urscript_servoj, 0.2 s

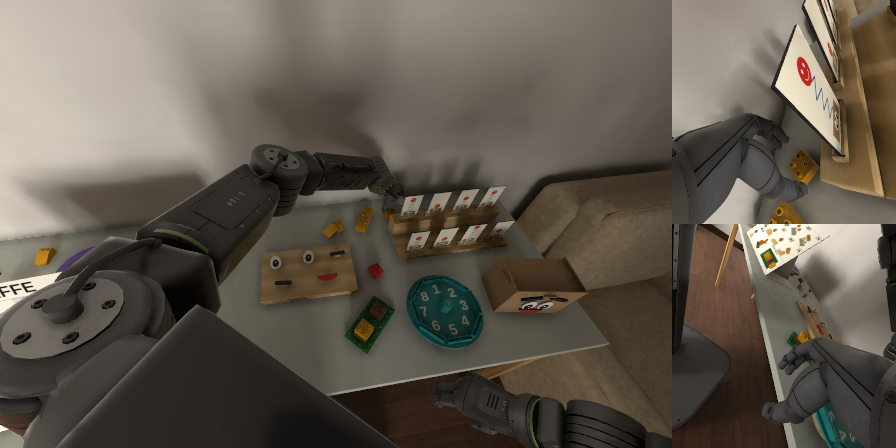R joints 90 60 -137 139 -133 24 -173, 264 -122 846, -1 0 -100, 7 100 0, 47, tips 13 9 104, 20 68 105, 5 69 105, -9 34 55, -18 32 50. L joints 75 23 -107 47 75 -29 29, 697 188 810, 0 1 -100, -98 18 0, 54, tips 13 -6 105, 20 -72 105, 5 -72 105, -8 -34 55, -18 -33 50. Torso joints 741. Base. Head 31 50. Camera 120 39 1406, 55 33 -77, 52 -86 0
servoj([1.5650, 1.0469, -2.3839, 2.4208, -2.3276, 0.4234, -3.0208]) # right
rq_move(108) # right
set_thumb([0.013, 0.009, 0.104]) # right
set_index([0.020, 0.068, 0.105]) # right
set_middle([0.005, 0.069, 0.105]) # right
set_ring([-0.009, 0.034, 0.055]) # right
set_little([-0.018, 0.032, 0.050]) # right
servoj([1.3022, 0.3931, -1.8644, 0.8181, 1.3111, -0.5090, 0.5139]) # left
rq_move(84) # left
set_thumb([0.013, -0.006, 0.105]) # left
set_index([0.020, -0.072, 0.105]) # left
set_middle([0.005, -0.072, 0.105]) # left
set_ring([-0.008, -0.034, 0.055]) # left
set_little([-0.018, -0.033, 0.050]) # left
set_torso([0.741])
set_base([0.000, 0.000, 0.0000])
set_head([0.5414, 0.8778])

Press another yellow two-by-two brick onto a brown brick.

servoj([1.2515, 0.3498, -1.8435, 0.7243, 1.3474, -0.4783, 0.4444]) # left
set_ring([-0.008, -0.034, 0.054]) # left
